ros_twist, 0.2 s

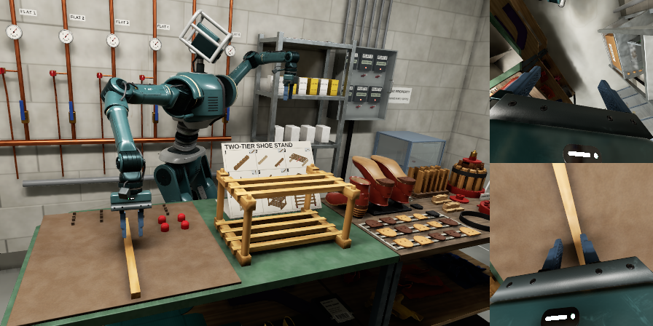R 194 -738 76, 14 -16 -98, -77 -63 0, 34. L 390 334 417, 0 0 -100, 0 100 0, 110. Base. Camera 771 -1481 578, -30 91 -28, 94 33 7

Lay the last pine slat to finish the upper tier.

right_twist: {linear: {x: -0.028, y: -0.029, z: -0.033}, angular: {x: -0.05, y: -0.01, z: 0.13}}
right_gripper: {position: 0.034}
left_twist: {linear: {x: 0.000, y: 0.000, z: 0.000}, angular: {x: 0.00, y: 0.00, z: 0.00}}
left_gripper: {position: 0.110}
cmd_vel: {linear: {x: 0.000, y: 0.000}, angular: {z: 0.00}}
